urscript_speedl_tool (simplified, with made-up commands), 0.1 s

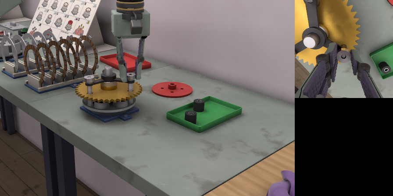R -37 306 923, 0 100 0, 98 0 21, 23. Base. Camera 417, 1 38 93, 100 -1 0

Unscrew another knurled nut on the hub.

speedl(in_tool([-0.009, 0.002, -0.001, 0.00, 0.00, -2.28]), a=5)
rq_move(228)
set_base([0.000, 0.000, 0.00])
